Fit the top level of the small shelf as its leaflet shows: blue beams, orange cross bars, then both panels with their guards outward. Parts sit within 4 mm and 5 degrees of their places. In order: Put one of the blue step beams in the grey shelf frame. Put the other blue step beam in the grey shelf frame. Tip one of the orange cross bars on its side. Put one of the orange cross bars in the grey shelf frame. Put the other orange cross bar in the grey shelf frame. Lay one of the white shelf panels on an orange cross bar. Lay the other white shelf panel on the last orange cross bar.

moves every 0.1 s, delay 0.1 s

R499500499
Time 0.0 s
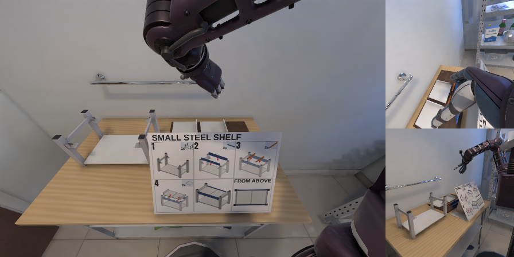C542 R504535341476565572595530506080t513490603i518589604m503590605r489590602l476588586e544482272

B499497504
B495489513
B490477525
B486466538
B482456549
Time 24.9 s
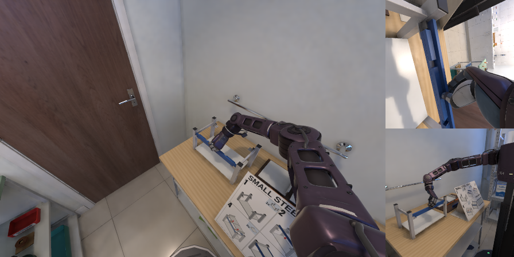C542 R528636365468585543448522418001t516533603i517549605m505545605r490542602l477544592e572567310

Rt499500500i498501500m500501500r500501500l500501500
Rt498498500i496503500m498503500r500503500l500503500
Rt498496500i499505500m500505500r500505500l500505500
Rt498488500i499512500m499513500r500513500l500514500
Rt497486501i500509500m499513500l500514500
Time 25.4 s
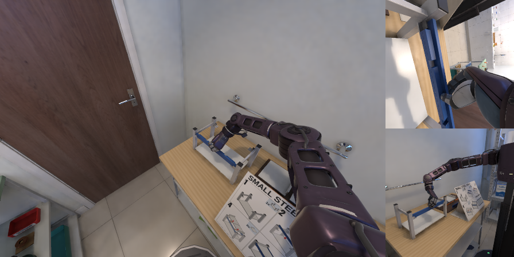C542 R528637365468585543448522418009t516529603i517554605m506549605r490546602l477548592e572567310

Rt497491501i501504500m499509500r500509500
Rt498497501m499503500r500506500l500505500
Rm499500500
hold
hold
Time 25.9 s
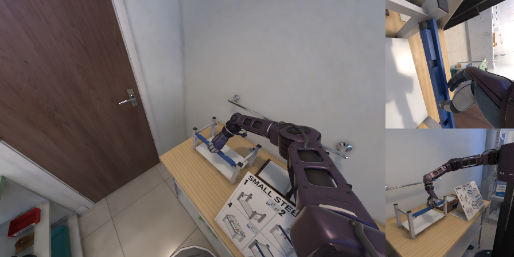C542 R528637365468585543448522418028t513519605i518560605m504560605r489560602l477561592e572567310

hold
R499498499
R499496499
R499489499
R499481498
R499473498
R499469499
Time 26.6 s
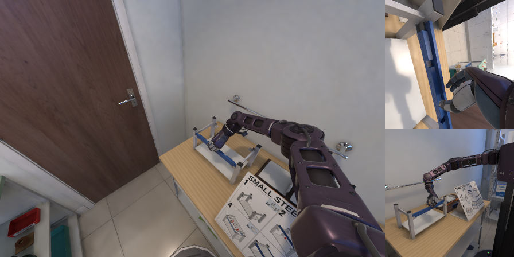C542 R528632365468585543448522418028t513519605i518560605m504560605r489560602l477561592e574563309

R499468499
R499469499
R499477499
Re501492500
hold
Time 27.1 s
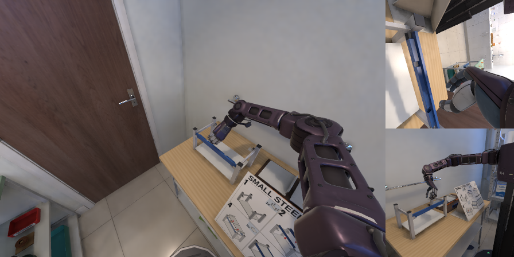C542 R528619365468585543448522418028t513519605i518560605m504560605r489560602l477561592e577557309

hold
hold
B499500501
B493498503
B484494508
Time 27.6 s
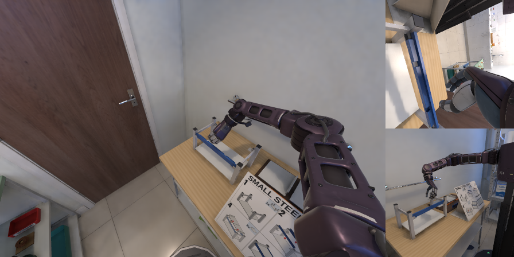C542 R528619365468585543448522418028t513519605i518560605m504560605r489560602l477561592e577557308

B475491513
B466488517
B457485521
B451482525
R499499498 B445479528
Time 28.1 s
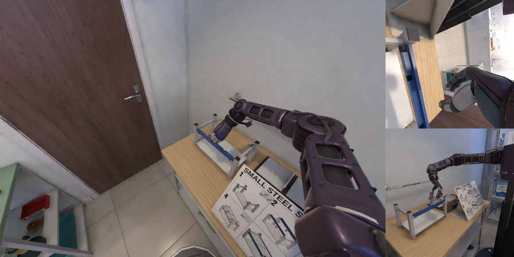C542 R529619365468585543448522418028t513519605i518560605m504560605r489560602l477561592e578557306

B440477530
B435475533
B433475534
B434475534
B434475534
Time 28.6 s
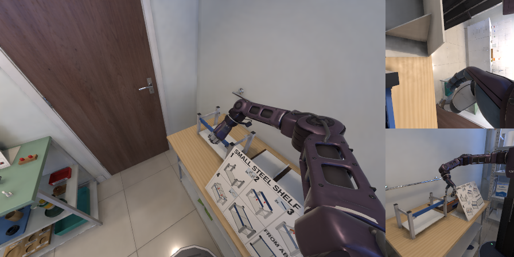C542 R528619365468585543448522418028t513519605i518560605m504560605r489560602l477561592e577557307

B436476533
B438477531
B443479529
B449481526
B456484523
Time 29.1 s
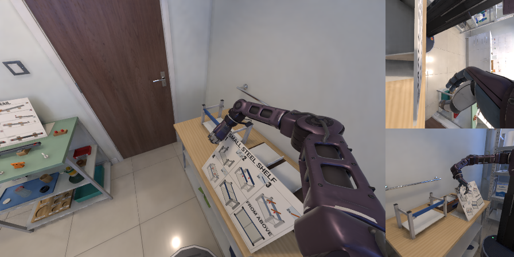C542 R528619365468584543448522418028t513519605i518560605m504560605r489560602l477561592e577557308

B464487519
B473490514
B482493509
B491497504
hold
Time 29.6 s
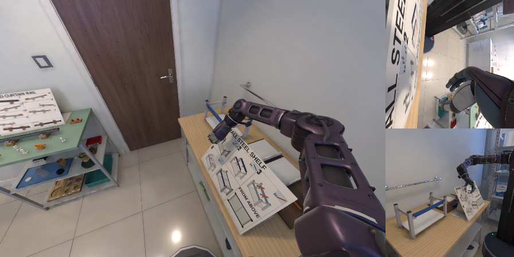C542 R528619365468584543448523418028t513519605i518560605m504560605r489560602l477561592e576557310

hold
hold
hold
hold
R502480498
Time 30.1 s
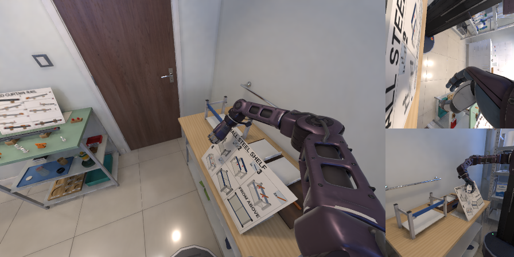C542 R528619365468585543448522418028t513519605i518560605m504560605r489560602l477561592e577557309

R505463498500501500500
R513452496501502499500
R522456494501503499500e519478486
R534463492501505499500e523481483
R543474491501507499500
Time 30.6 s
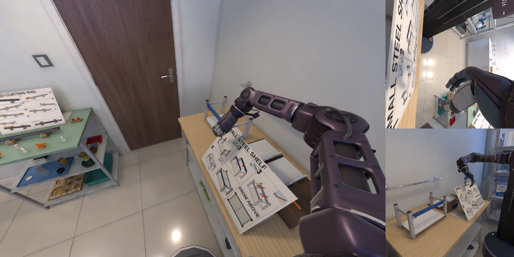C542 R537600364471584545445524420028t513519605i518560605m504560605r489560602l477561592e585548303

R550487490501508499500
R554497490501508498500
R555506489501508498500
R553512489501508498500
R551517487501508498500e519507477
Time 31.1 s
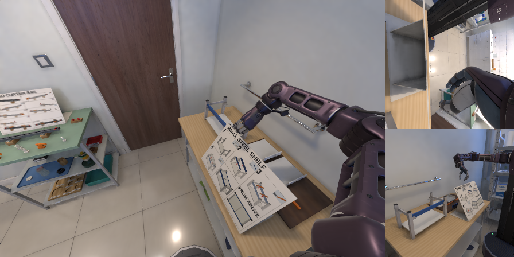C542 R561599360479584550436526428028t513519605i518560605m504560605r489560602l477561592e597549291

R549522486501509498500e517505477
R545529484501510498500
R539534482501510497500
R532542480501509497500
R525546479501509497500
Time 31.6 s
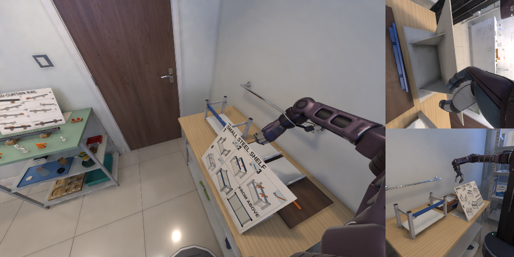C542 R585614352491584554426530441028t513519605i518560605m504560605r489560602l477561592e605554280

R516549478501509498500
R509551478501508498500
R504553478501508498500
R501552479501507498500
R501551480501507498500
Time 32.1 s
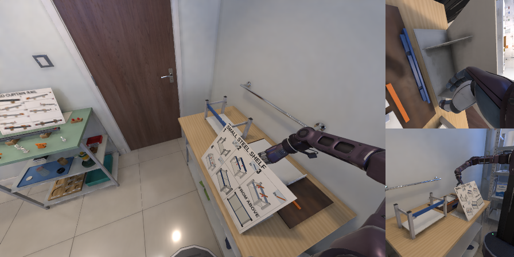C542 R590640342501583556419534452028t513519605i518560605m504560605r489560602l477561592e607560275

R501547482501506498500
R501542485500505498500
R500535488500504499500
R499522493
hold
